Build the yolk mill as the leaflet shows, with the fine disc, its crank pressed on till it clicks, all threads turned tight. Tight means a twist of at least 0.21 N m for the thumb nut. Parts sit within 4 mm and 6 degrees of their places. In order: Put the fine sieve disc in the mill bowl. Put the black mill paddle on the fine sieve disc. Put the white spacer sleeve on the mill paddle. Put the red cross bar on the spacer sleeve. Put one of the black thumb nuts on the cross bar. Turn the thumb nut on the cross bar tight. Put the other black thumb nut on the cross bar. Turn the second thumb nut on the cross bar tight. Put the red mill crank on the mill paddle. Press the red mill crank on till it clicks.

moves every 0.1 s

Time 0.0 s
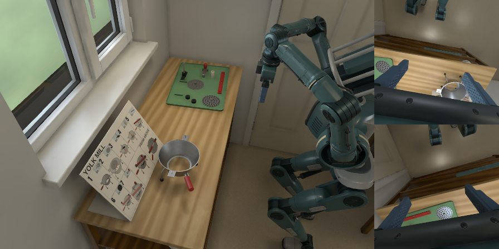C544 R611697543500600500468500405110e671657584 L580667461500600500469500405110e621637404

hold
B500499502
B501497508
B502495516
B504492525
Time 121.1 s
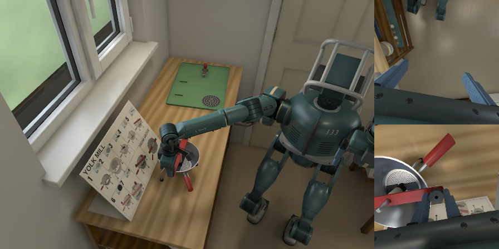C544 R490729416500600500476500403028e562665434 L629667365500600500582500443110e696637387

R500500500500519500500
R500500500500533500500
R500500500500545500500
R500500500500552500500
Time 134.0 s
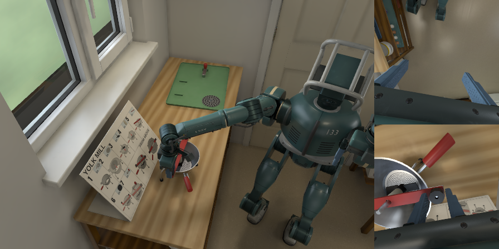C544 R490730416500600500475500403036e562666434 L629667365500600500582500443110e696637387

hold
hold
R500500500500500500464
hold
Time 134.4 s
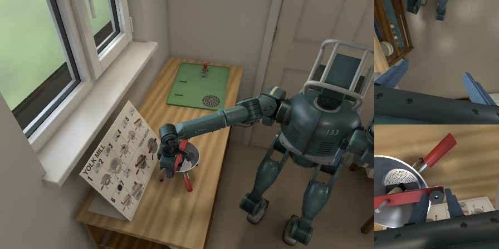C544 R490730416500600500476500403030e562666434 L629667365500600500582500443110e696637387

hold
hold
R500500500500503500500
R500500500500514500500
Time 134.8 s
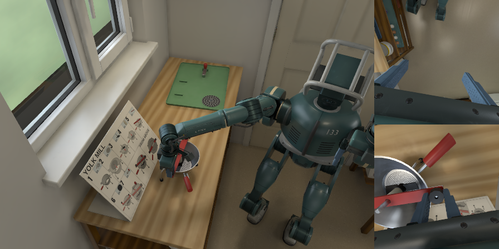C544 R490730416500600500473500404028e562666434 L629667365500600500582500443110e696637387

R500500500500528500500
R500500500500543500500
R500500500500552500500
R500500500500557501500
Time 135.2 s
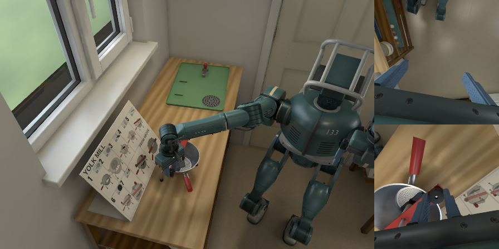C544 R490730416500600500421500438028e563668432 L629667365500600500582500443110e696637387

R500500500500558501500
R500500500500558501500
R500501500500558501500
R500501500500558501500
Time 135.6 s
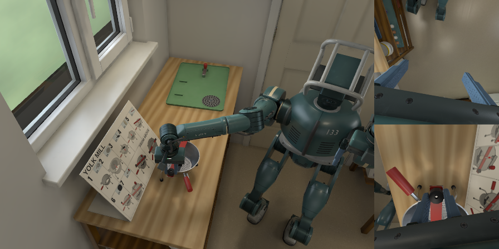C544 R490730416501600500401501517028e564672429 L629667365500600500582500443110e696637387

R500501500500558501500e502505496
R499501500500557501500
R499501500500558501500
R499501500500558501500
